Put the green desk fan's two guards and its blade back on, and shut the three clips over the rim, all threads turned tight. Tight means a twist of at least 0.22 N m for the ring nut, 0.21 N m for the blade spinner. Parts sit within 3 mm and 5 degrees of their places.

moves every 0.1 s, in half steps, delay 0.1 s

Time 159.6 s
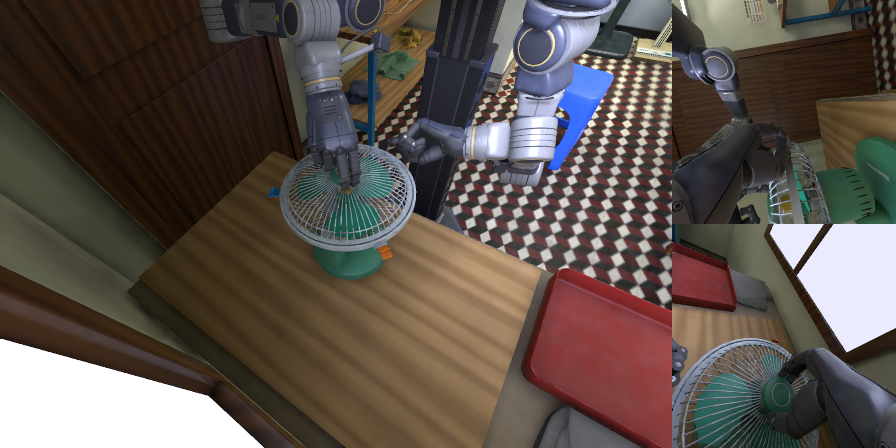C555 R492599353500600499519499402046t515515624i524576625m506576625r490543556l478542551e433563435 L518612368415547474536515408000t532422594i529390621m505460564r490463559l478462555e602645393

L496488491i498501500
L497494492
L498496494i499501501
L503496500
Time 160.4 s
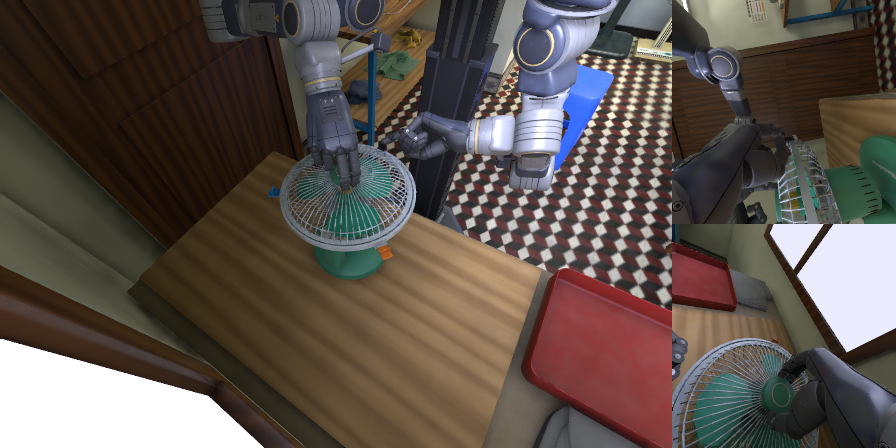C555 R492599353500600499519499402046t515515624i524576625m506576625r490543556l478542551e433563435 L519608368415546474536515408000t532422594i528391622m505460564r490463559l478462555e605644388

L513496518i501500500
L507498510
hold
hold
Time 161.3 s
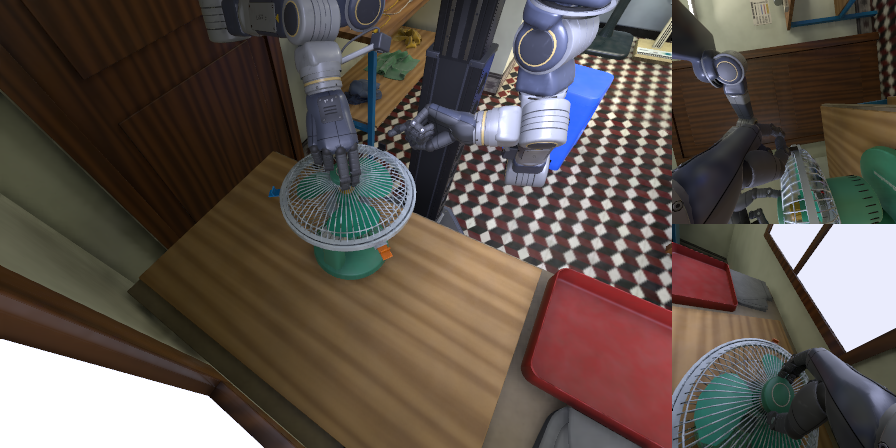C555 R492599353500600499519499402046t515515624i524576625m506576625r490543556l478542551e433563435 L523607371417551477538521410000t532422594i529390622m505460564r490463559l478462555e605644389

L527486427550492483500
L527488402553492487500
L526496388554492492500
L521508384556490495500e518470451
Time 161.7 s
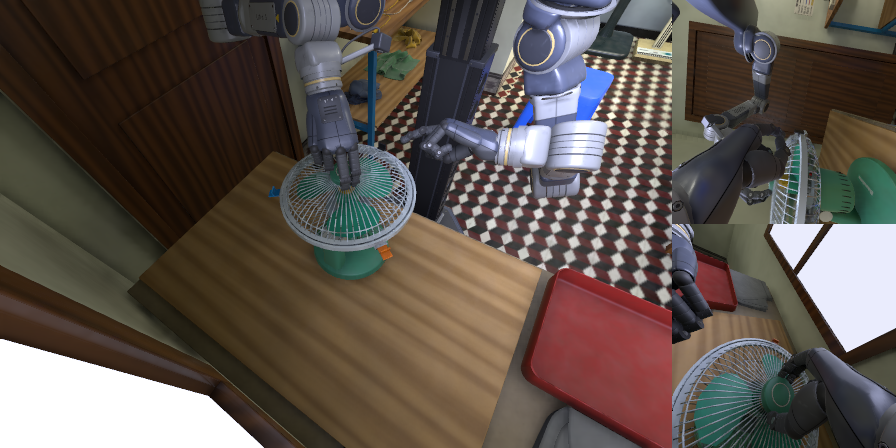C555 R492599353500600499519499402046t515515624i524576625m506576625r490543556l478542551e433563435 L529606354424565495547548426000t532422594i529390622m505460564r490463559l478462555e613636372

L515522386557490499500e508476461
L506538388558490507500e494486472
L495552394556490511500e482492473
L483564400550490513500e474492472
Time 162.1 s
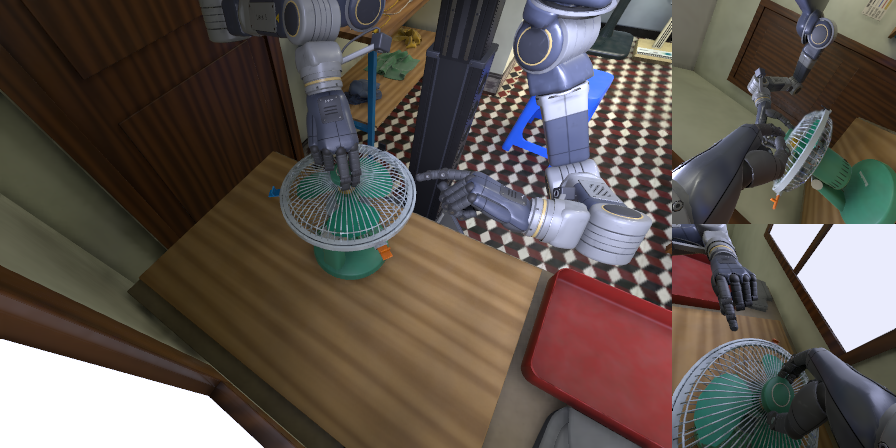C555 R492599353500600499519499402046t515515624i524576625m506576625r490543556l478542551e433563435 L532610332424562516550573452000t532422594i529390622m505460564r490463559l478462555e614633366

L473572410542492513500e465488464
L461576419530494510500e458480454
L453576430516494505500e450474447
L451564454505496504500e451474454
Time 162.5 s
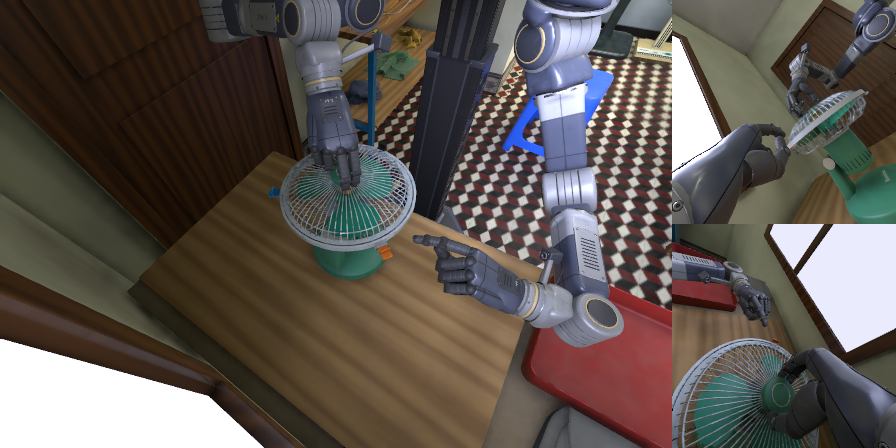C555 R492599353500600499519499402046t515515624i524576625m506576625r490543556l478542551e433563435 L525626310417546531543589484000t532422594i529390622m505460564r490463559l478462555e604628355

L451550482
L459532508
L469514528
L478504534
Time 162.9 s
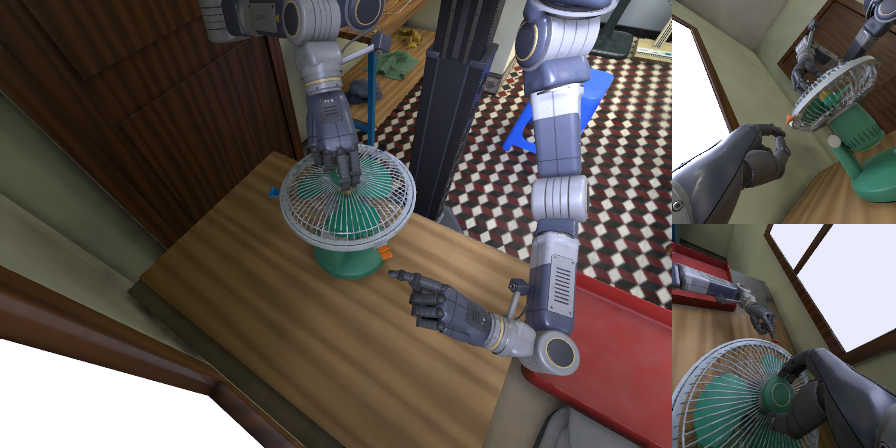C555 R492599353500600499519499402046t515515624i524576625m506576625r490543556l478542551e433563435 L515636306416545530542589485000t532422594i529390622m505460564r490463559l478462555e598627353

L487498530
L493492520
L497486512
L500478507
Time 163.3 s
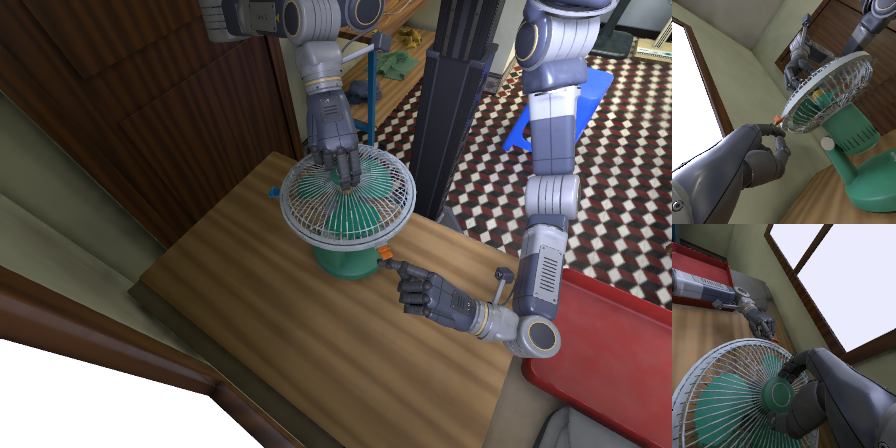C555 R492599353500600499519499402046t515515624i524576625m506576625r490543556l478542551e433563435 L512635311416545530543589485000t532422594i529390622m505460564r490463559l478462555e599630357

L504474505
L504470505
L502468506
L502472509i501496498
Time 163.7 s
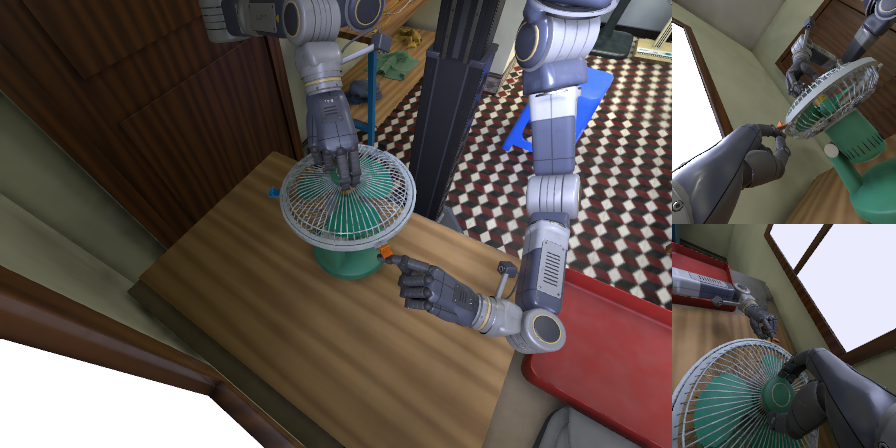C555 R492599353500600499519499402046t515515624i524576625m506576625r490543556l478542551e433563435 L513629312416545530543589485000t532422594i529392622m505460564r490463559l478462555e600630357

L501476512
L500480513i501495498
L498486514i501495498e507500500
Rt500527494m501488496 L497492512i501498500
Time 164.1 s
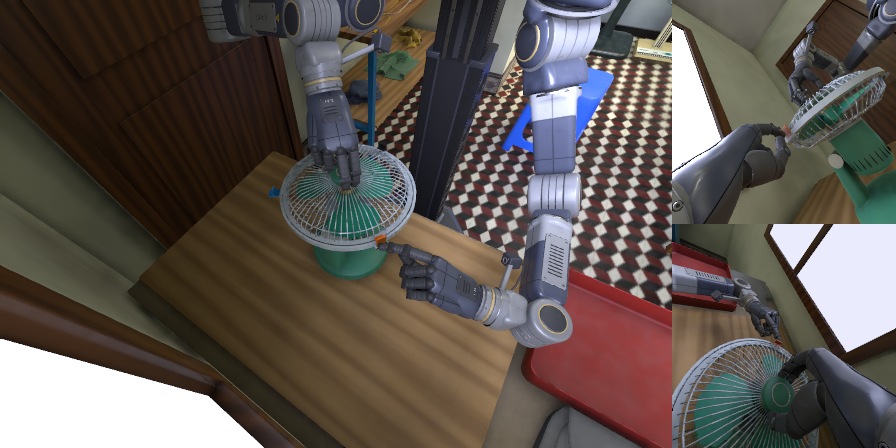C555 R492599353500600499519499402046t515515624i524576625m506576625r490543556l478542551e433563435 L513625314416545530543589485000t532422594i528390621m505460564r490463559l478462555e601631358

hold
L500496503
L504494495
Rt501528494 L508494484i502498499
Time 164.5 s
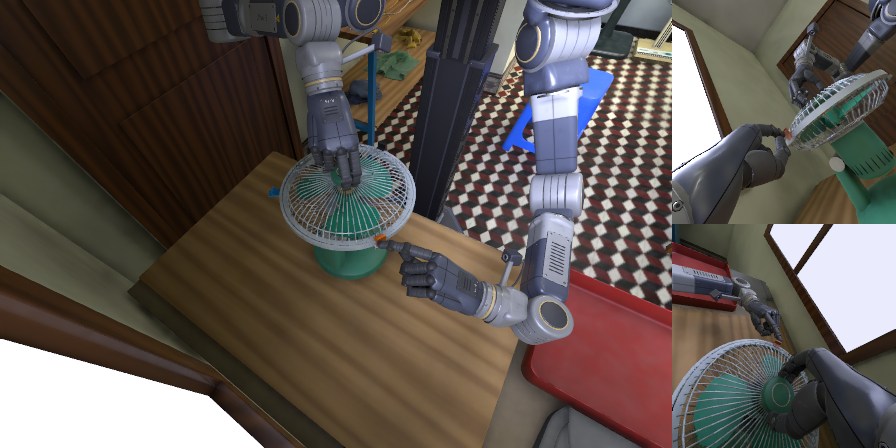C555 R492599353500600499519499402047t514515624i524576625m507576625r490543556l478542551e433563435 L513624314416545530542589485000t532422594i528389622m505460564r490463559l478462555e602631358

L510494477i500501500
L508494481
L507496490
Rt503528494m499487496 L503498498
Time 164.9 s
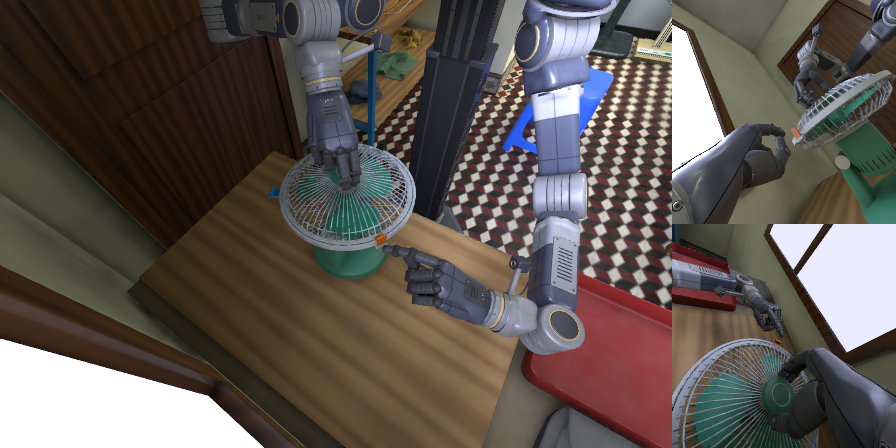C555 R492599353500600499519499402047t514515624i524576625m507577625r490543556l478542551e433563435 L515623310416545530543589485000t532422594i529390621m505460564r490463559l478462555e601628354

hold
hold
Rt503521496i498489498m500490497 L505498496
Rt501507499i499496499m500497499 L510498493
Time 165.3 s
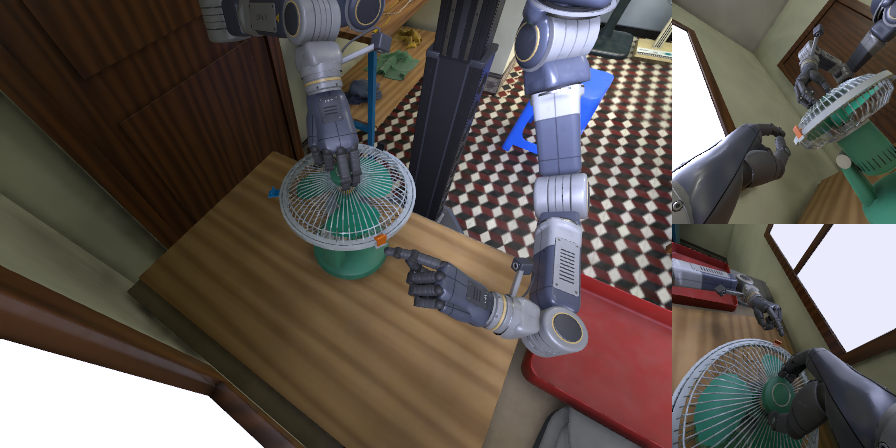C555 R492599353500600499519499402047t514515624i524576625m506577625r490543556l478542551e433563435 L515623309416545530543589485000t532422594i529390621m505460564r490463559l478462555e601628354

Rt500499500i500501500m500501500 L523494500499500498500
Rt500498500i500502500m500502500 L538492514500498497500
Rt500497500i500503500m500503500 L555494536498494494500
R501498504t500497500i500504500m500504500 L565498559497490490500e547538572
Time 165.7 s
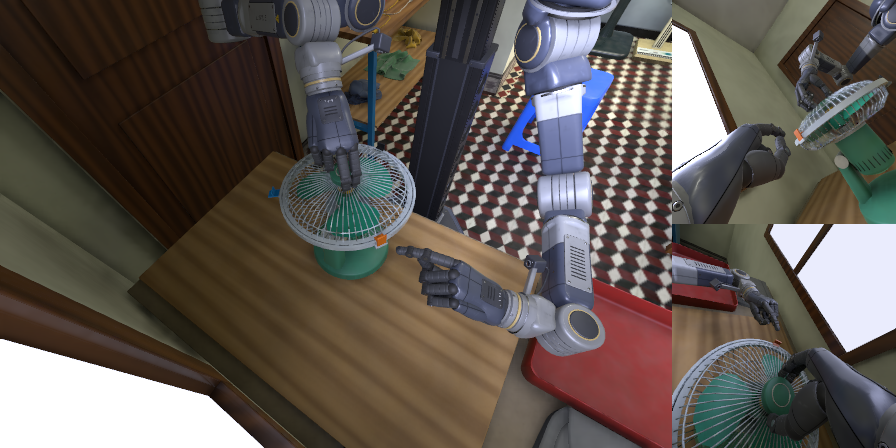C555 R492599353500600499519499402052t514512624i524578625m507579625r490543556l478542551e433563435 L523622311417548528545588485000t532422594i529390621m505460564r490463559l478462555e606631359

Rt501491500i500510500m500510500r500498503l500498504 L569502578496486485500e543546598
R500496503t501493500m500508500r500499503l500499503 L566506591494484482500e521548614
R500492503t501496500r500498507l501498506 L559508595494484482500e493546620
R498484504499498498500t501498500i500503500m500503500r500500504l501500503 L551508594498484484500e467540615
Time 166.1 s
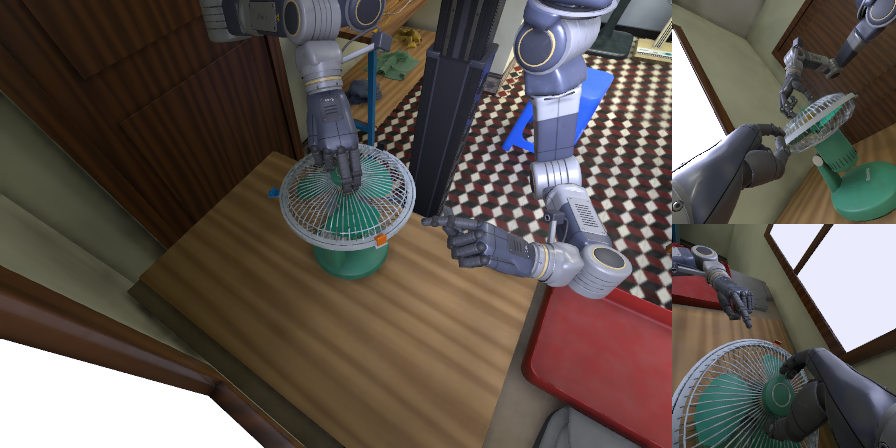C555 R492598353500600499519499402068t514505624i524587625m507587625r490542559l478541554e433563435 L536623327420557517556582488000t532422594i529390621m505460564r490463559l478462555e612639377

R486472511492496496500t500491500i500510500m500511500r500500504l500500503 L535504584499488486500
R470464523482494493500t500484499i500514500m500518500r500500502l500500502e479516558 L521502567499492488500
R445466544472488489500t500486499i500512500r500500502e472552599 L501502544498494491500
R426472558464484485500e475592634 L485502526501498494500
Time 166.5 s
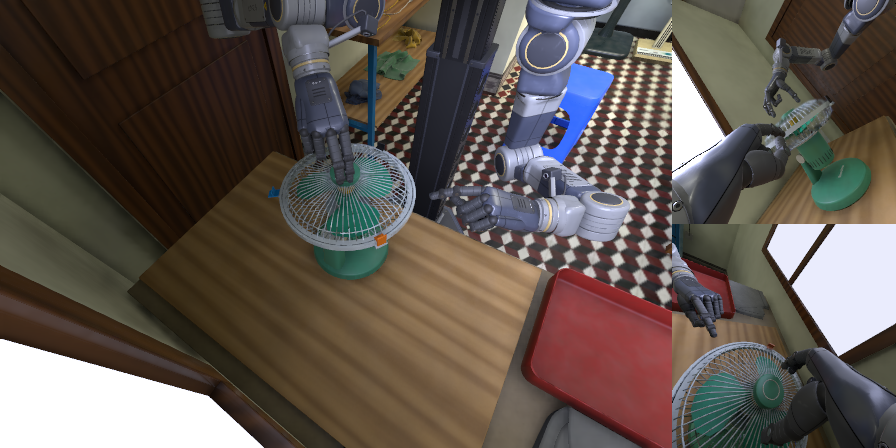C555 R486591357506599487524486404096t515490624i524602625m507604625r490541564l478540558e429568448 L543624343424565507565576493000t532422594i529390621m505460564r490463559l478462555e599646401

R419480561462486483500i500504499r500499501l500500501 L478500514500500497500
R425488557465486484500r500499501 L479500506
R447496540476490488500 L487500502
R471500522487494492500r500500501l501499501 L493500500
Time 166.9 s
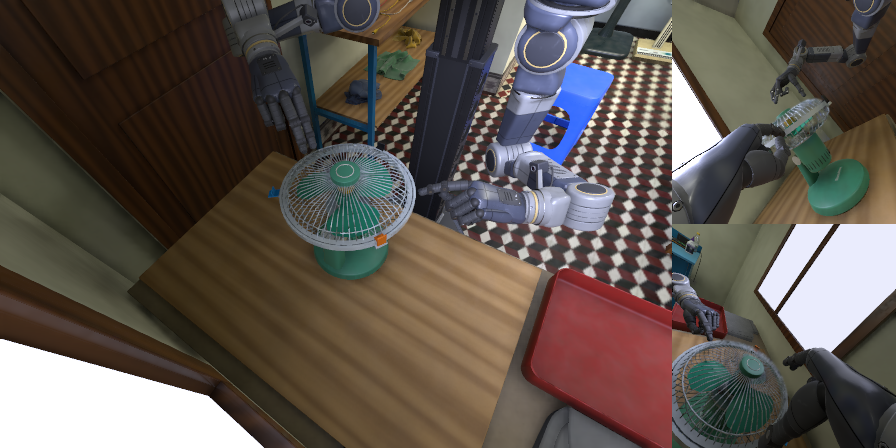C555 R471588367519592465529461413096t515488623i524605625m507606625r490540565l478540559e430587469 L538625345425566507566575493000t532422594i529390621m505460564r490463559l478462555e597646402

R492502509r500500501
R500500503
hold
hold
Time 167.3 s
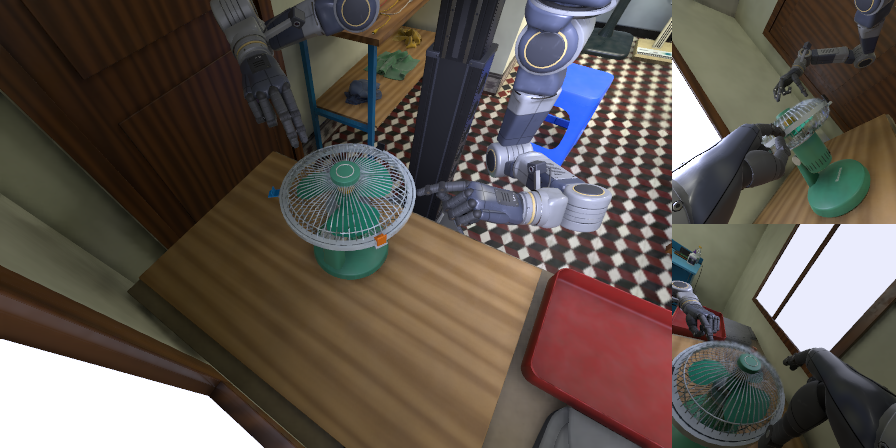C555 R469588369521590462530457415096t515488623i524605624m507606625r490540566l479539560e432595474 L538625345425566507566575493000t532422594i529390621m505460564r490463559l478462555e597646402

hold
hold
R504500499
hold
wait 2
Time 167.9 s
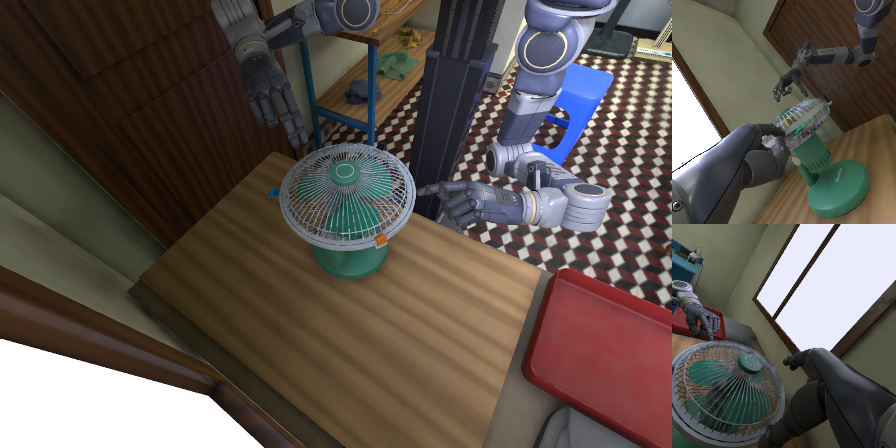C555 R469588369521590462530457415096t515488623i524605624m507606625r490540566l479539560e432595473 L538625345425566507566575493000t532422594i529390621m505460564r490463559l478462555e597646402

Rt505503501i500503499m500501500
Rt534523501i501512494m500509499r500499505l500500501
Rt557554489i502527484m499522495r498509534l500500514
Rt554580469i502532477m498532489r493551554l492522540
Rt516589454i502526480m498531485r492596531l481564537
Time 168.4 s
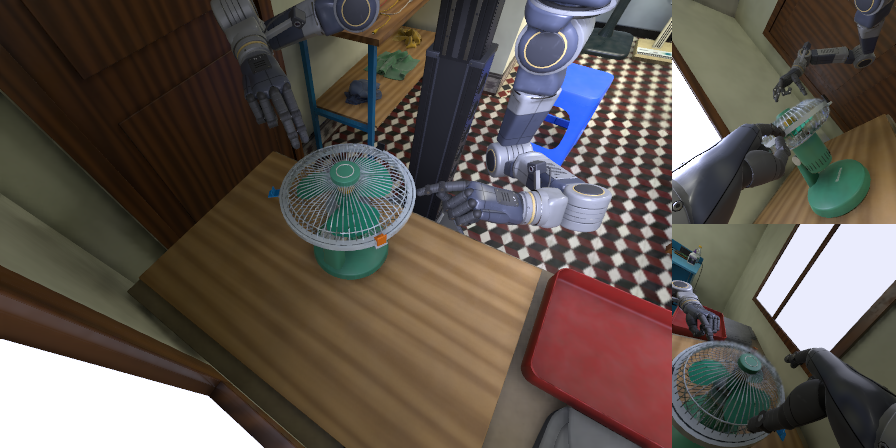C555 R469588369521590462530457415086t561521621i525623616m506621622r490541587l479538568e432595473 L538625345425566507566575493000t532422594i529390621m505460564r490463559l478462555e597646402

Rt487567461i501512489m499524483r494595497l480577514
Rt478536478i500505495m499513489l487560489
Rt489510495i500500499m500504496r500519485l496524487
Rt497496507i501494505m500480514r501495504l500505496
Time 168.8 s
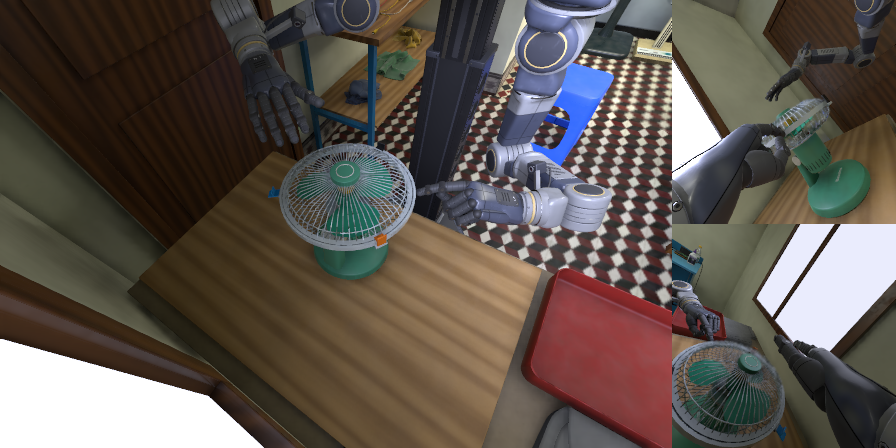C555 R469588369521590462530457415030t561600576i526641600m504651605r482642601l459616592e432594473 L538625345425566507566575493000t532422594i529390621m505460564r490463559l478462555e597646402

Rt492489513i503488510m500422518r503446522l502482511
Rt483484515i502474518m501394481r507403498l512438508
Rt475485512i501477515m501416445r507408457l518422476
Rt481490505i500484509m501464443r501448442l514442453
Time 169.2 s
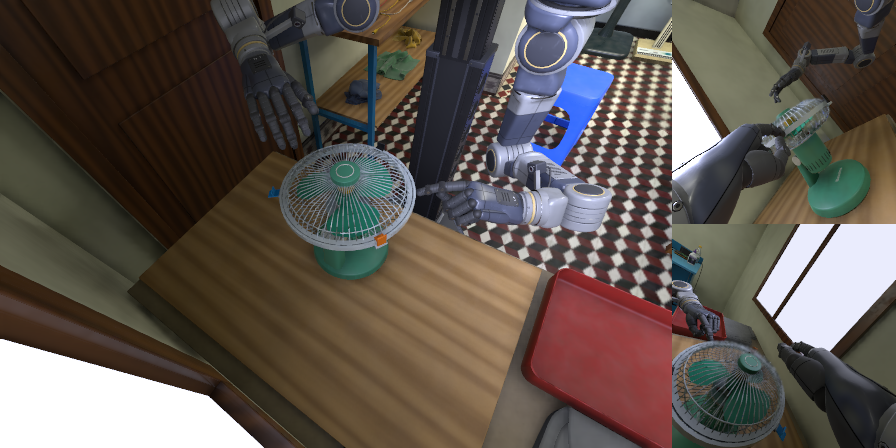C555 R469588369521590462530457415000t548588591i529622615m505555610r491566614l467576605e432595473 L538625345425566507566575493000t532422594i529390621m505460564r490463559l478462555e597646402

Rt489496499i500492504r500488459l508480458
Rt497496500m500501492r501500487l503500481
Rt500497502m500501497r500501494l501501494
R500504500496498501500t500497502
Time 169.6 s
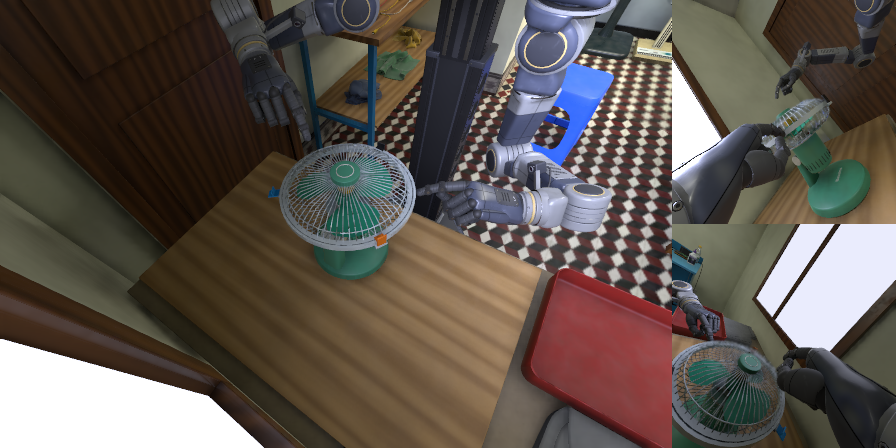C555 R469588369521590462530457415000t533580593i529610621m505540565r490537562l478537556e432595473 L538625345425566507566575493000t532422594i529390621m505460564r490463559l478462555e597646402

R494510499490496497500
R480526497482492493500t500499500e525558514
R462548493474488492500t500499500
R443566491467486490500
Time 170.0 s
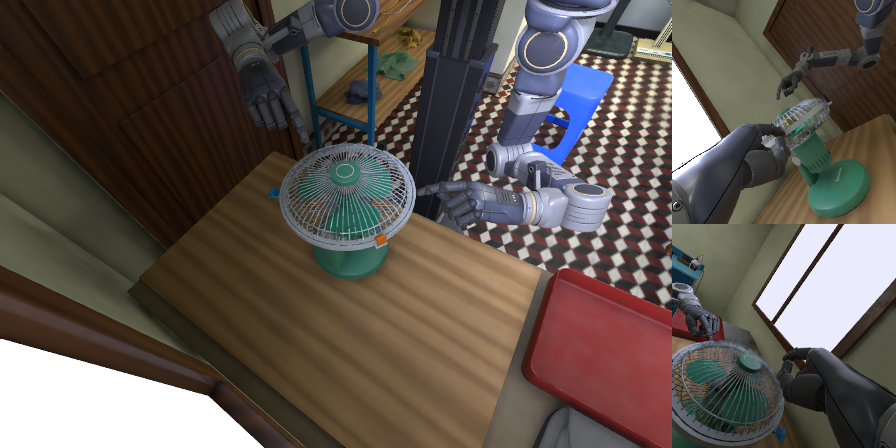C555 R466593368526585455533448421000t533578595i529610622m505541564r490538559l478537554e438607476 L538625345425566507566575493000t532422594i529390621m505460564r490463559l478462555e597647402

R427580490464484485500
R419586489462484483500 L501500502
R418586491461484484500
R426584491464484485500e520524453
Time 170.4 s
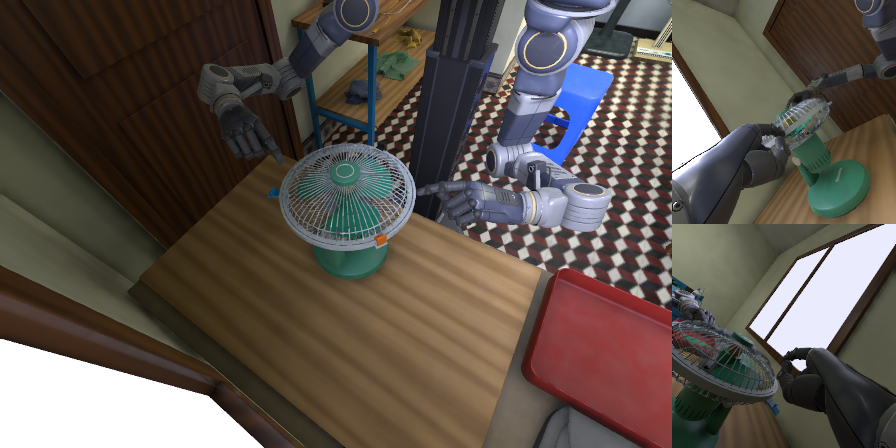C555 R450610364542566437533425443000t533578595i529610622m505541564r490538559l478537554e452627470 L538625345425566507566575493000t532422594i529390621m505460564r490463559l478462555e597647402

R439586489471486484500e500502450
R453584488479490488500
R476576485486496495500
R501564484493498498500
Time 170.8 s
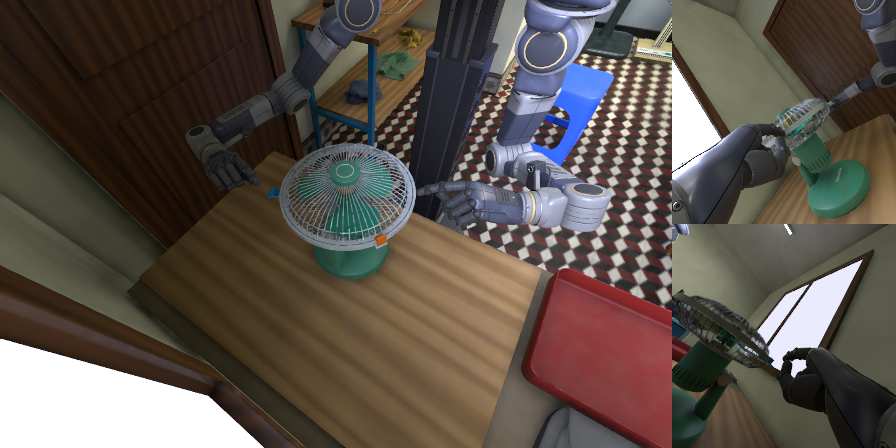C555 R438627361554546430528411463000t533578595i529610622m505541564r490538559l478537554e452627459 L538625345425566507566575493000t532422594i529390621m505460564r490463559l478462555e597646402

R526542488
R538522491
R536508495
R530498500e511510514
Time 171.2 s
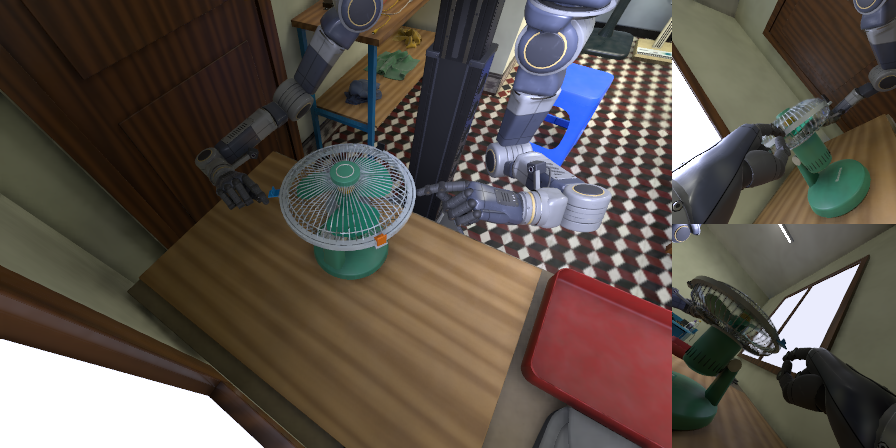C555 R444636359555545430528410465000t533578595i529610622m505541564r490538559l478537554e456630458 L538625345425566507566575493000t532422594i529390621m505460564r490463559l478462555e597646402

R518490501
R508482501
R504476502
R504472505
